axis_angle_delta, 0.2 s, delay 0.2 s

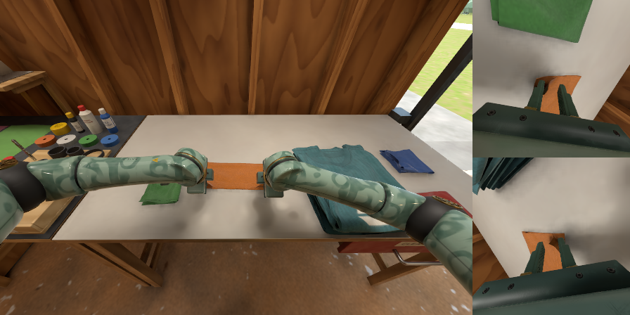R 545 -105 853, 54 1 -84, -84 0 -54, 28. L 560 113 849, 54 -1 -84, 84 1 54, 27. Base. Head 0 43. Camera 179 0 1307, 73 0 -68, 0 -100 0

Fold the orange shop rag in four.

right position: -2.2 0.0 0.3; rotation: -0.03 1.00 0.00 7.3
left position: -2.9 0.1 0.3; rotation: 0.03 1.00 0.00 7.2
base: 0.0 0.0 0.0
